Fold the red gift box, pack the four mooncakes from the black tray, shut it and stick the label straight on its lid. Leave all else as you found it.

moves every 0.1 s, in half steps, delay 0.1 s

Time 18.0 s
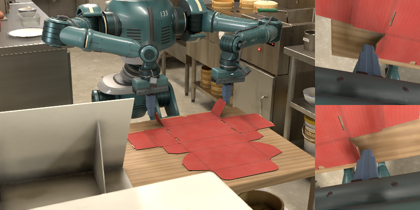C521 R495658641504600501407504464000e419588643 L557658666496600499407496464000e607606726

R545502518508500480500 L455502482492500520500
R544510516508500480500 L458512483492500520500e498510496
R539520516505500484500e512518496 L461522484492500515500
R534530514504500489500 L466530486496500509500
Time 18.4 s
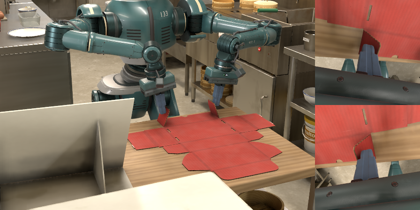C521 R505658645517598507409519464000e421592642 L548658662482598493409481464000e606608725

R526540511 L474540489498500505500
R517540507501500497500 L483540493
R500498500 L502498499
R480452492499500503500 L520452508
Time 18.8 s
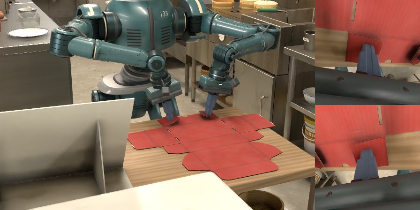C521 R511666647522597509410524464000e425596641 L542666660478597491410476465000e604612722

R461436486495500512500 L538434517504500489500
R450440481492500520500 L549440522508500480500
R445452476493500522500 L551452521510500479500
R449462479494500519500e482464509 L548462520509500482500
